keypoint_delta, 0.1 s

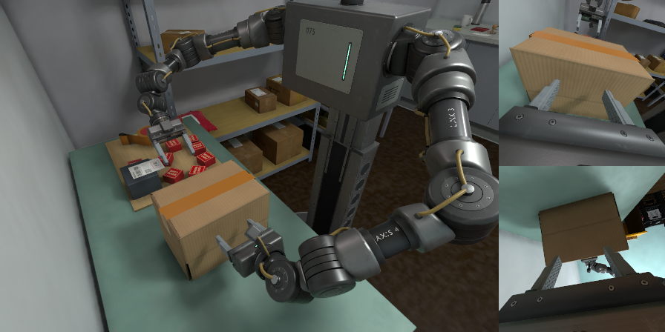R -234 501 692, 49 52 -70, 82 0 57, 80. L -42 537 415, -54 31 78, 83 1 56, 80. Base. Camera 695, -1 62 78, 100 2 0

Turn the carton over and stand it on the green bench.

R524546465510457483510458483 L499524503495481504496481503 B500500500
